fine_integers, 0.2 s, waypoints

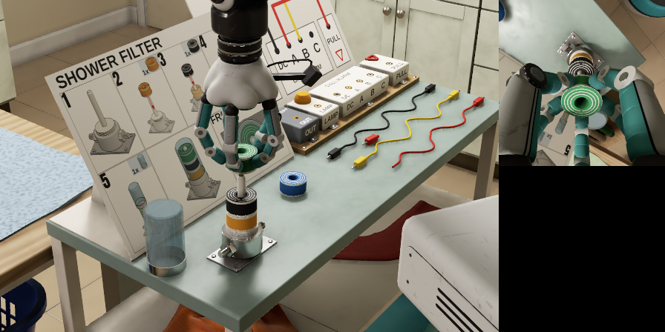R 631 175 170, 0 0 -100, -29 96 0, 39, tips 0 -27 146, 25 -8 145, 16 22 145, -16 23 146, -26 -8 146. Camera -340 563 730, 81 -33 -49, -38 -92 -1
63082,17521,17050,4553,-31055,35,3877,0,-2697,14555,2509,-774,14538,1621,2198,14549,-1644,2252,14609,-2631,-801,14571

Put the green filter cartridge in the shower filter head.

63105,17654,15724,4555,-31054,29,2381,0,-620,13384,-298,187,12835,-341,-132,12749,279,-334,12618,362,113,12687
